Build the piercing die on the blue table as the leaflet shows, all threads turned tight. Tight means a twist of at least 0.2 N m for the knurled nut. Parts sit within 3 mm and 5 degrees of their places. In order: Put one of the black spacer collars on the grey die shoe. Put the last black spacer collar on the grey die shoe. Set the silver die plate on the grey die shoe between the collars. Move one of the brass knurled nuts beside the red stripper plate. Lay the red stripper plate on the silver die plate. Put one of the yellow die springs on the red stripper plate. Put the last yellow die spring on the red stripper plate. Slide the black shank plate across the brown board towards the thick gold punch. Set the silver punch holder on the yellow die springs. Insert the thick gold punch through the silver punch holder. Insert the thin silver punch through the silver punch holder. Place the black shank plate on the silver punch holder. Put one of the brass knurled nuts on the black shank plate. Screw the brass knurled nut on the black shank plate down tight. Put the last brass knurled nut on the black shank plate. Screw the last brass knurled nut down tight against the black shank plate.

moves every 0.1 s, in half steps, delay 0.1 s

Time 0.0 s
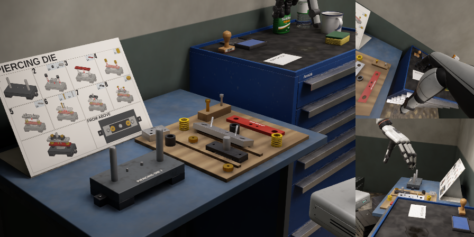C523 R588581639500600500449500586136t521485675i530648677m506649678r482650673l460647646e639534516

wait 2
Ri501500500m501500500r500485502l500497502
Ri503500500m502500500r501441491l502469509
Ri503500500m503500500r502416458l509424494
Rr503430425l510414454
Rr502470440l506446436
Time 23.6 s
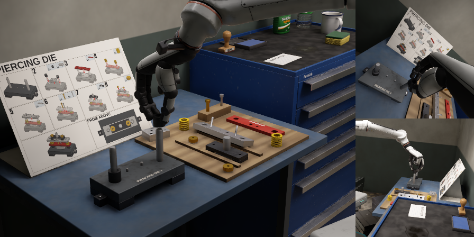C523 R488621548500600500430500571019t521548676i533586677m508590678r485561579l469560572e616545507

hold
Rt500513496
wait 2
R502500499
R503502496
R502504495
R503504496
R504506498
R502506499i500496499
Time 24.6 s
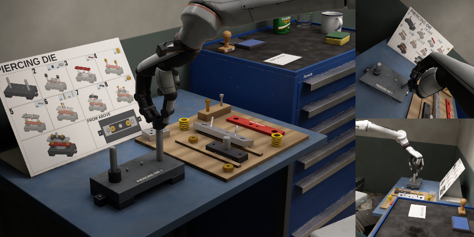C523 R488622547500600500430500572019t521547676i533586677m508589678r485561579l469560572e616545507

R502506499
R502508499
R502508499
R503510501
R503508501
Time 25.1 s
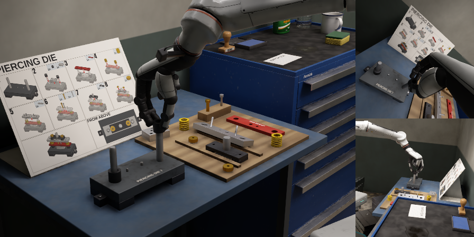C523 R488624547500600500430500571019t521547676i534586677m508589677r485561579l469560572e616545507

hold
Ri499497499
R504496498t499512496
hold
R502506499
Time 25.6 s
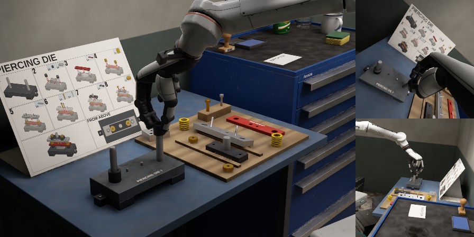C523 R488626547500600500430500571019t521547676i533586677m508590677r485561579l469560572e616545507

R502522499t500513496i499496499
R504536498t500515496i499495499m500489496
R504544498
R504548498
R502550499t501514496i499496499
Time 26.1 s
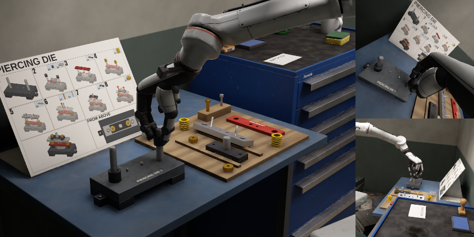C523 R488634547500600500430500571019t520548676i533586677m509590678r485561579l469560572e614545507

R502544499t501513496m500490496
R504536498500500500500t501512497i499497499m500491496
R504522498t500511497i500497499
Rt500510497m500490496
hold
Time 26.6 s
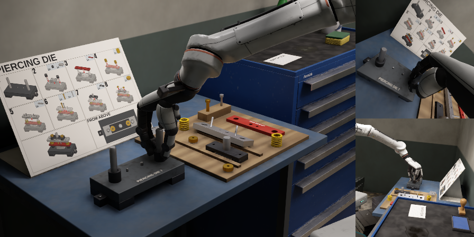C523 R488644547500600500430500571019t520548676i533586677m509590678r485561579l469560572e611546508

hold
R504500498t500505499i500499500m500495498
Rt500501500i499500500m499500500
Rt500499500i500501500m500501500
Rt500498500i500502500m500501500
Rt500498500i500502500m500501500
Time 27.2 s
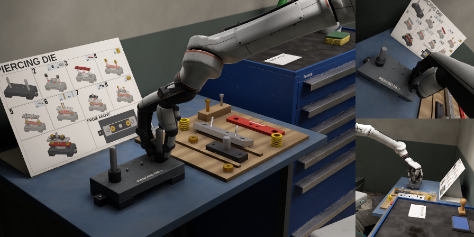C523 R488644547500600500430500571022t520546676i533588677m509592678r485561579l469560572e611546508

Rt500497500i500503500m500502500
Rt500493500i500506500m500505499r500500504l501497503
Rt501493500m500505499r500499506l500498504
Rm500502500r501495507l501497508
Rm500498500r500498508l500499505
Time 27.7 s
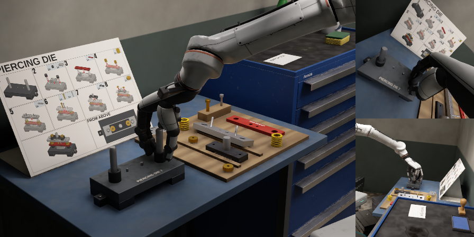C523 R489644547500600500430500571036t521539676i533594677m509598677r486560584l469557576e611546508

Rr500501505l501500503
Rm500498500r500501505l501500502
Rl501500502
Rl500500502
Rr500499502l500500502
R502486504500498500500t500494500i500507500m500506500
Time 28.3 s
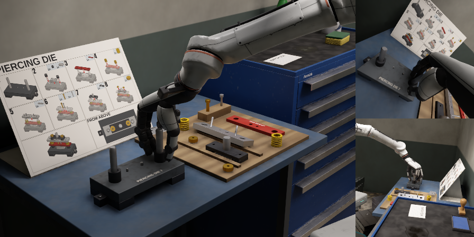C523 R489644547500600500430500571035t521538676i533594677m509595678r486558593l469556582e611546508

R500466509500496500500t500488500i500512500m500512500l501499502
R499458523500486500500t500484500i500517500m500516500
R499468541499472498500t500484500i500515500m500515500
R497478556500464500500t500490500
R497488558498462501500
